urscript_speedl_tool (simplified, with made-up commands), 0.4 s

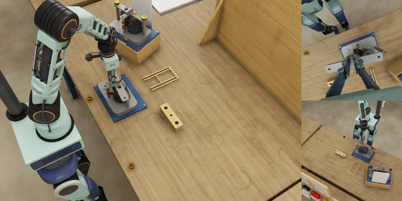R -173 1091 889, 0 100 -1, -41 1 91, 13. Base. Camera 1301, 0 81 58, 100 0 0

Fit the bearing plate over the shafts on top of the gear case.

speedl(in_tool([0.014, 0.030, 0.000, 0.00, 0.01, -0.19]), a=5)
rq_move(255)
set_base([0.000, 0.000, 0.000])
